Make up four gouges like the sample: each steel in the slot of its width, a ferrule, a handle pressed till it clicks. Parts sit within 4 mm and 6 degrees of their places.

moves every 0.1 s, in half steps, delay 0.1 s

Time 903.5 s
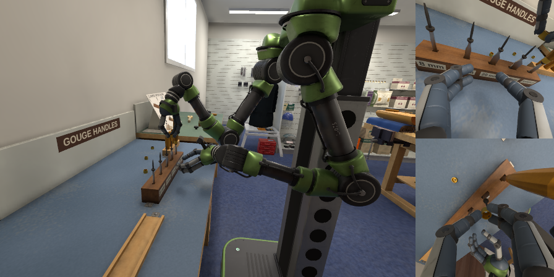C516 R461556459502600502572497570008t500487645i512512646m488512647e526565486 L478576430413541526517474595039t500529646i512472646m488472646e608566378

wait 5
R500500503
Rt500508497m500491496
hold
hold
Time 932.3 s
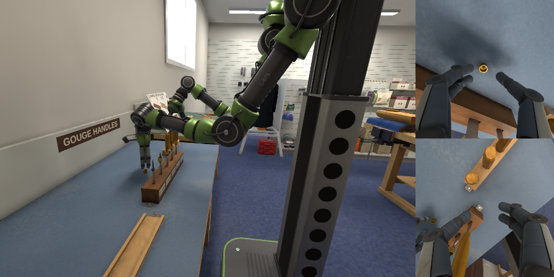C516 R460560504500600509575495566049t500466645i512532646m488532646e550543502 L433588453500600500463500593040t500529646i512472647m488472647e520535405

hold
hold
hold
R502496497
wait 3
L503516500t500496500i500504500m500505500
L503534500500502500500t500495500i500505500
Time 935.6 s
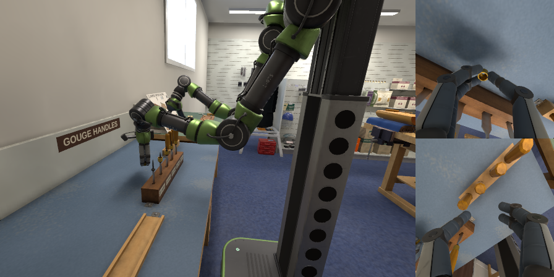C516 R454560528500600505564496577049t500466645i512532646m488532646e539539511 L437579440501600500463500593008t500513645i512488646m488488647e525538400

R477500621494478501500 L537418404497500498500
R481504612494478501500 L541418404
R488512592494480501500 L547420406
R493520569496482499500 L554422408497500498500
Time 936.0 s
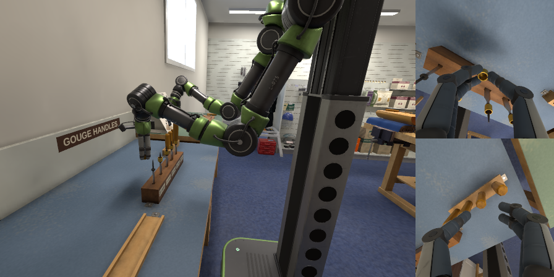C516 R451560545500600502555499584049t500466645i512532646m488532646e532534522 L442567426501600499463501593008t500513645i512488646m488488647e529540395

R497520542496486499500 L557432413
R500514520 L558446416497500498500
R501506506500496500500 L549468424
L541490436497500500500
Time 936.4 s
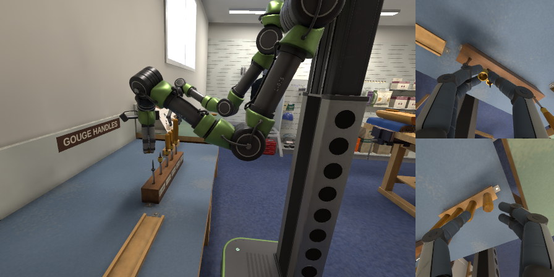C516 R450564552500600499548501588049t500466645i512532646m488532646e530531525 L451556412501600498463502593008t500513645i512488646m488488647e533541391

R501498498 L527504455
L516508474
hold
hold
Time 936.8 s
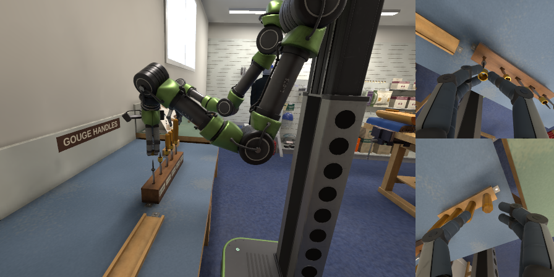C516 R450564552500600500548500588049t500466645i512532646m488532646e530531525 L455556405501600497463503593008t500513645i512488646m488488647e536543390

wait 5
L501498498
hold
hold
L501502498
L501504498
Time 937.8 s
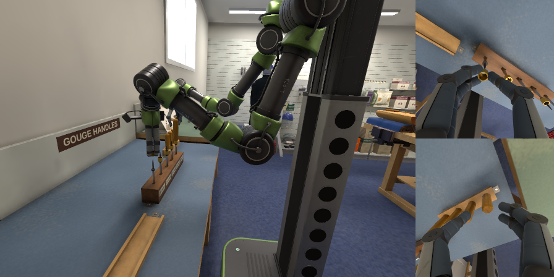C516 R450564552500600500548500588049t500466645i512532646m488532646e530531525 L455556405501600497463503593008t500513645i512488646m488488647e536542390

L501508498
L502508501
L502510501
L502512501
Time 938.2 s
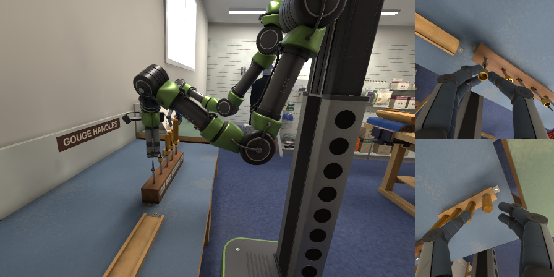C516 R450564552500600500548500588049t500466645i512532646m488532646e530531525 L455558405501600497463503593008t500513645i512488646m488488647e537543390

L503512500
L503514500
L503514500
L501514498
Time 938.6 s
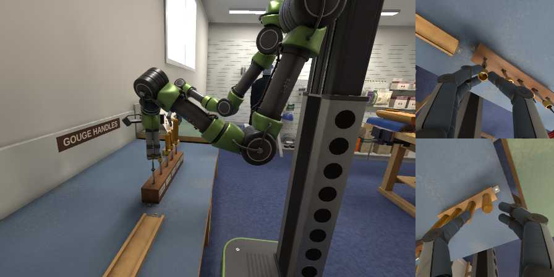C516 R450564552500600500548500588049t500466645i512532646m488532646e530531525 L455560405501600497463503593008t500513645i512488646m488488647e538543390

L501514498
L501512498
L501512498
L503512500
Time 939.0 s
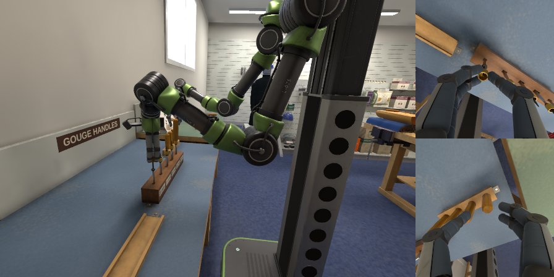C516 R450564552500600500548500588049t500466645i512532646m488532646e530531525 L455562405501600497463503593008t500513645i512488646m488488647e539543390

L503514500
L503514500
L501514498
L501514498
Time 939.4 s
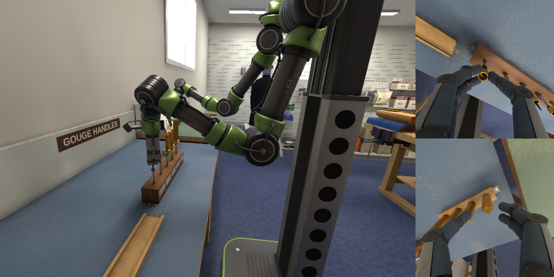C516 R450564552500600500548500588049t500466645i512532646m488532646e530531525 L455565405501600497463503593008t500513645i512488646m488488647e540543390

L501514498
L503514500t500491497i500509497m500510496
L503512500
L503512500
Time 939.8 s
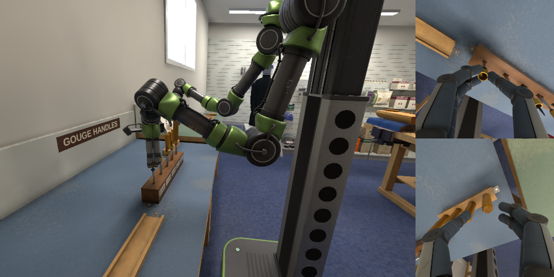C516 R450564552500600500548500588049t500466645i512532646m488532646e530531525 L455567405501600497463503593008t500513645i512488646m488488647e541544390

L501510498
hold
hold
hold
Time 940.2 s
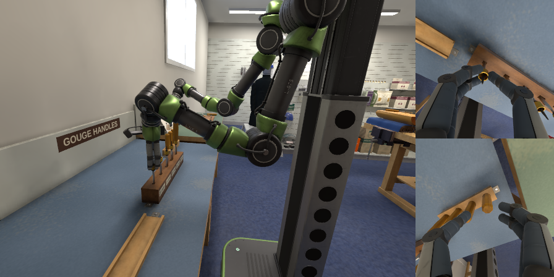C516 R450564552500600500548500588049t500466645i512532646m488532646e530531525 L455569405501600497463503593008t500513645i512489646m488488646e541544390

hold
R504512501t500504500i500495500m500495500 Lt500495498i500504498m500505498
R506528502 Lt500499500i500501500m500501500
R507540500t500504500 Lt500502500i500498500m500498500
R504542501t500504500i500495500m500495500 L503494500t500503500i500497500m500497500
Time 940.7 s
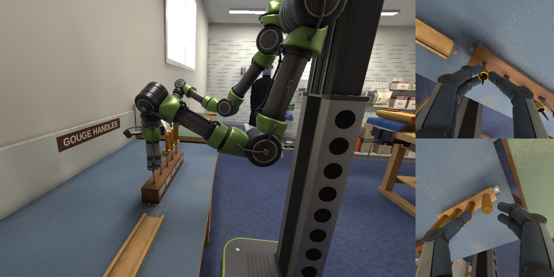C516 R450566552500600500548500588042t500469645i512529646m488529646e531532525 L455569405501600497463503593010t500514646i512488647m488487647e541544390

R503542500t500504500i500495500m500495500 L503476500t500504500i500496500m500496500
R503538500t500504500i500495500 L503454500t500507500i500491500m500492500
R504526498t500504500i500495500m500496500 L500444500i500493500
Rt500504500i500495500m500496500 L500446500
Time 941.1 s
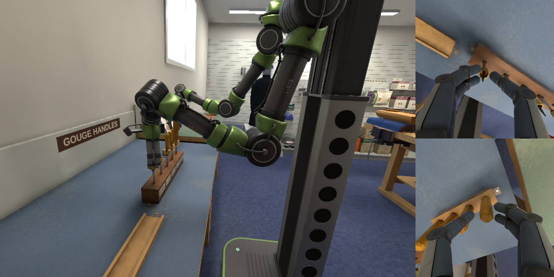C516 R450573553500600500548500588033t500474645i512524646m488524646e532533524 L455565405501600497463503593021t500520646i512482647m488482647e539543390

R501504498t500504500i500495500m500496500 L502462501m500498500
Rt500504500i500495500m500496500
Rt500504500i500495500m500496500
Rt500504500i500495500m500496500
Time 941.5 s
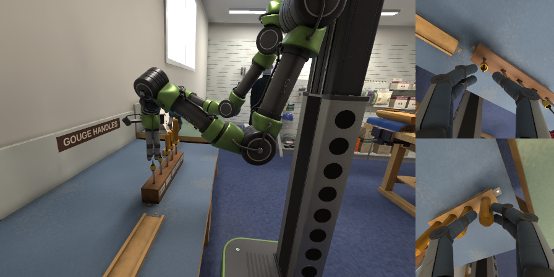C516 R450575552500600500548500588022t500479645i512517646m488519646e532533524 L455559406501600497463503593027t500523646i512479647m488479647e537543390

Rt500504500i500495500m500496500
Rt500501500i500495500m500496500
Ri500499500m500499500
R503498500t500512496i500491497m500492497
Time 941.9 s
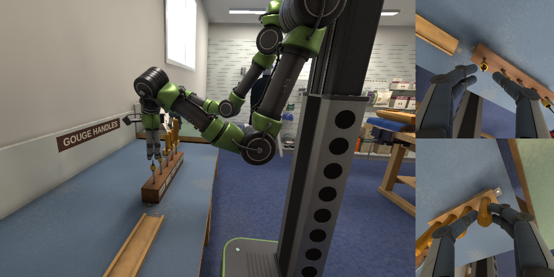C516 R450575552500600500548500588018t500480645i512514647m488516647e532533524 L455559406501600497463503593027t500523646i512479647m488479647e537543390

Rt500523489i500483492m500484493
Rt500530483i500477488m500477489
R501484498t500527485i500477488 L505490489502496501500
R501462498t500527486i500476488m500476489 L511472474500488503500
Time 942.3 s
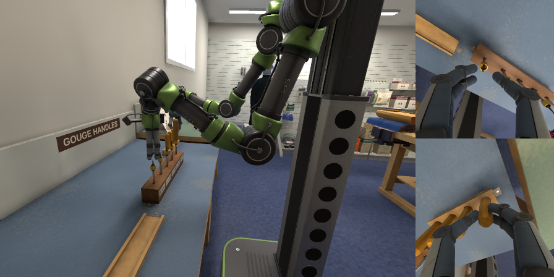C516 R451575553500600500548500588013t500484643i512514646m488515646e532533524 L455559406501600497463503593027t500523646i512479647m488479647e537543390

R488438489504500505500 L522464445502478504500
R467426477510502510500 L535468417501472506500
R448424453512502514500 L546482395501468506500
R436432427512502514500 L554492384498466506500
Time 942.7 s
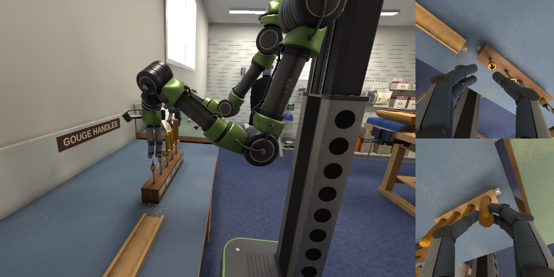C516 R447566551497600503548499588013t500485643i512514646m488515646e530532523 L458554397499600498452501588027t500523646i512479647m488479647e542544387

R439440403507500510500 L556498380497464505500
R451448386505500506500 L558500381497464505500
R468452376 L557500389497466505500
R481458371 L555500399495468507500
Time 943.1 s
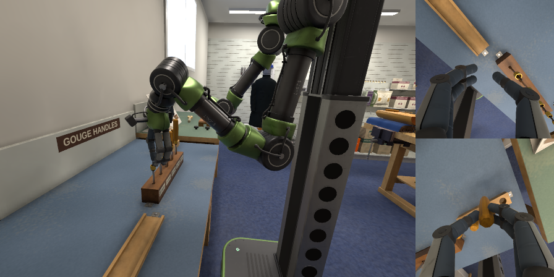C516 R437556535492599508549497587013t500485643i512514646m488515646e525531516 L467554377496600497436500577027t500523646i512479647m488479647e551545386

R495460369498498499500 L547500413497472505500
R507462367 L540500430495478504500
R514464367498498496500 L528500451496484502500
R519468366498500496500 L517500473
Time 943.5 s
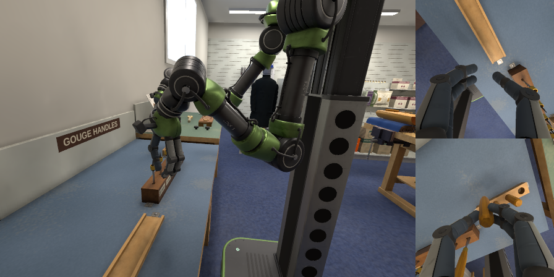C516 R436549514492599508548497588013t500485643i512514646m488515646e525532508 L474554363494600494425499566027t500523646i512479647m488479647e556546387

R525470368499500494500t500525487i500475488
R533470368499500494500
R537472369497498493500
R541472370497498493500
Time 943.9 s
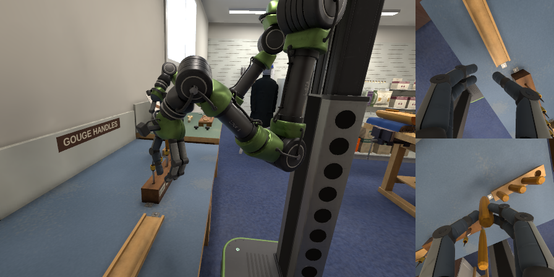C516 R440545492495600508548496588013t500484643i512514646m488515646e525533500 L476554361494600493423500564027t500523646i512479647m488479647e556546387

R545474372497500493500
R548474374499500494500
R551474374499500494500
R551476374499500494500
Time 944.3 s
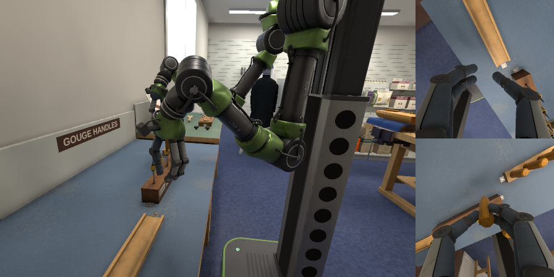C516 R447540470499600507547495588013t500484643i512514646m488515646e526533491 L476554361494600493423500564027t500523646i512479647m488479647e556546387

R550478378497500493500
R547480389
R543486405498500496500 L502498501
R536494422
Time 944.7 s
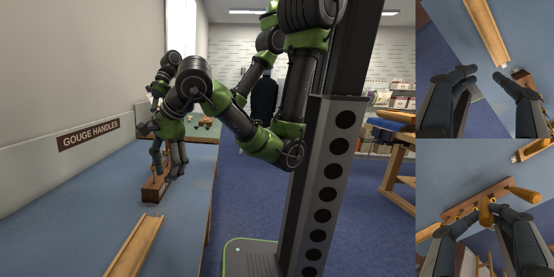C516 R455537450502600506547493588013t500484643i512514646m488515646e527533483 L475554360494600493423500564027t500523646i512479647m488479647e556546387

R527498445500500497500
R517500470
hold
hold
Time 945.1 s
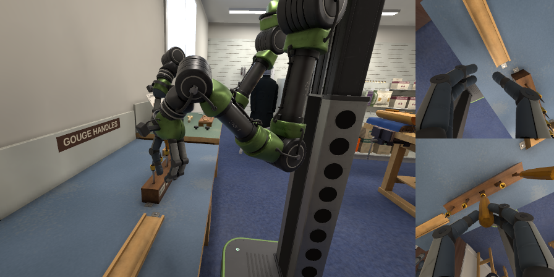C516 R459537441503600506547493588013t500484643i512514646m488515646e528533480 L475554360494600493423500564027t500523646i512479647m488479647e556546387

hold
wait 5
R502500504 L502498504
Rt500525488i500474487m500476488
hold
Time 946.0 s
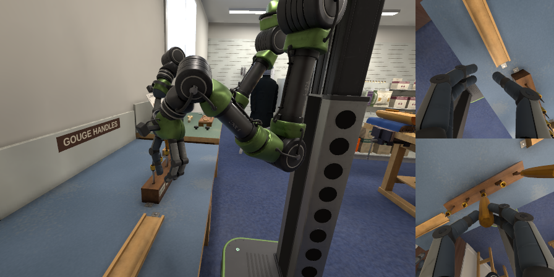C516 R459537441503600506547493588013t500484643i512514646m488515646e528533480 L475554361494600493423500564027t500523646i512479647m488479647e556546387

R503498502
hold
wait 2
R504500505497500500500
R504502505494500501500
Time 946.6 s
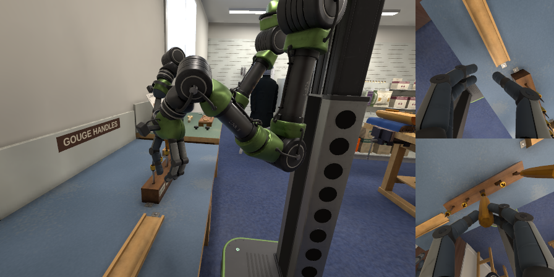C516 R459537442503600506547493588013t500484644i512513646m488515646e528533480 L475554361494600493423500564027t500523646i512479647m488479647e556546387

R505504506493500503500
R504506505
R502508504
R500510503
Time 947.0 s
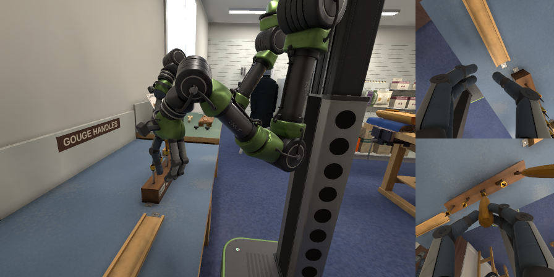C516 R459538442502600503547496588013t500484644i512513646m488515646e530534482 L475554361494600493423500564027t500523646i512479647m488479647e556546387

R502512501
R503512502
R503512502
R502512501
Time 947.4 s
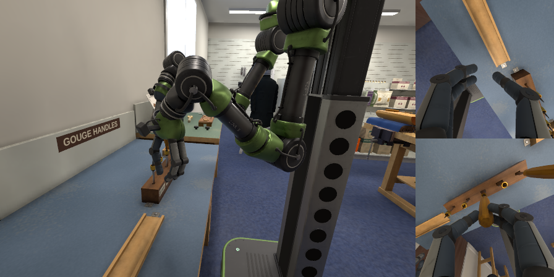C516 R459540442502600503547496588013t500484644i512513646m488515646e531535482 L475554361494600493423500564027t500523646i512479647m488479647e556546387

R502512501
R502512501
R502514501
R502514501
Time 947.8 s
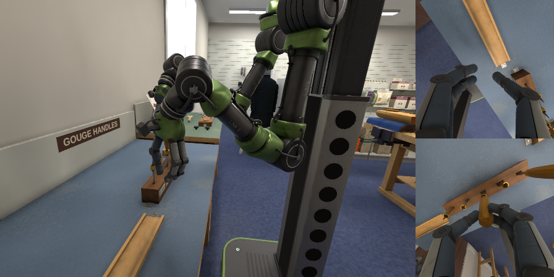C516 R459543442502600503547496588013t500484644i512513646m488515646e532535483 L475554361494600493423500564027t500523646i512479647m488479647e556546387

R502514501
R502512501
R503512502
R503512502
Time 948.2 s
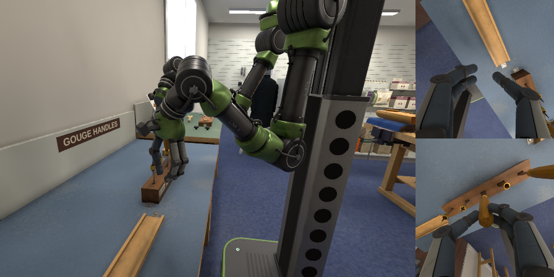C516 R459545442502600503547496588013t500484644i512513646m488515646e533536483 L475554361494600493423500564027t500523646i512479647m488479647e556546387

R503512502
R502512501
R502512501t500524489i500474486m500476488
R502512501
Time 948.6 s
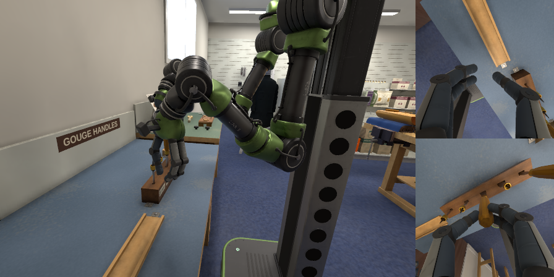C516 R459547442502600503547496588013t500484644i512513646m488515646e534536484 L475554361494600493423500564027t500523646i512479647m488479647e556546387

R502514501
R502514501
R503518502
R503522502
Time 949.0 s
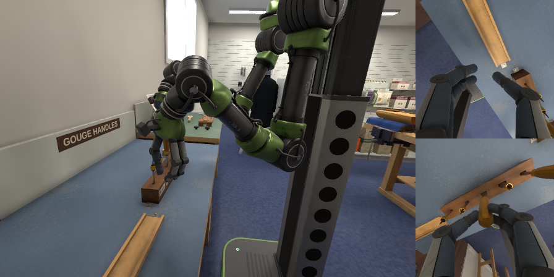C516 R459548442502600503547497588013t500484644i512513646m488515645e535536484 L476554361494600493423500564027t500523646i512479647m488479647e556546387

R503526502
R500500503t500527485i500477489m500478490
R502498504
hold
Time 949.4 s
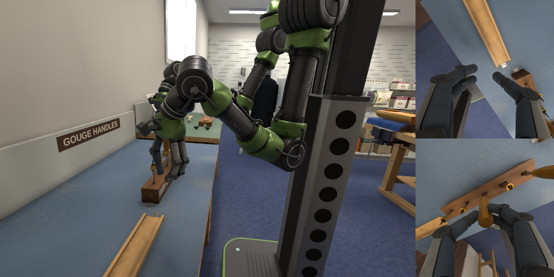C516 R459548442502600503547497588013t500484644i512513646m488515645e534536484 L476554361494600493423500564027t500523646i512479647m488479647e556546387

R503500502
hold
hold
R506500502t500517493i500485494m500486495
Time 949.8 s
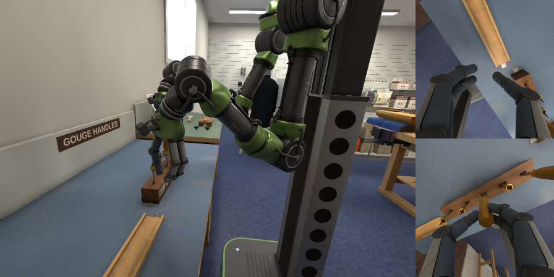C516 R459548442502600503547496588013t500484643i512513646m488515646e534536484 L475554361494600493423500564027t500523646i512479647m488479647e556546387

R503498502t500503499i500497499m500497499
Rt500499500i500501500m500501500
R502496501t500498500i500502500m500502500
R502476501t500497500i500503500m500503500
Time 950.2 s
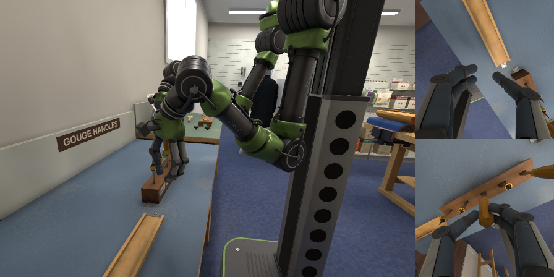C516 R459548442502600503547496588017t500482644i512516647m488517646e534536484 L475554361494600493423500564027t500523646i512479647m488479647e556546387

R499452504t500494500i500508500m500507500
R485434524497500500500t500483501i500519500m500516500
R472434549496500502500t500486501i500515500m500514500
R458458583t500491501m500509500
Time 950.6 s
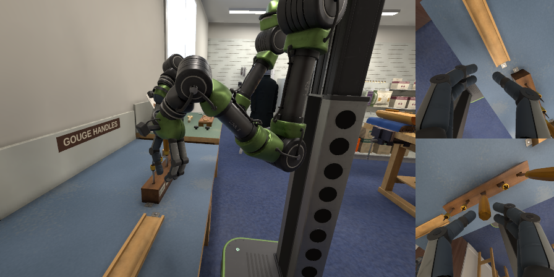C516 R457539445502600502547497588043t500469645i512530647m488529646e530534483 L475554361494600493423500564027t500523646i512479647m488479647e556546387

R452482608497500500500
R454504627m500501500
R459516636
R470526638
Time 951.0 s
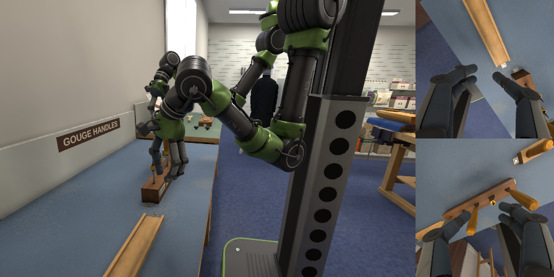C516 R449538464502600501547498588049t500467645i512533647m488532646e525533491 L475554361494600493423500564027t500523646i512479647m488479647e556546387

R479532640
R487536638
R493538637
R500542638
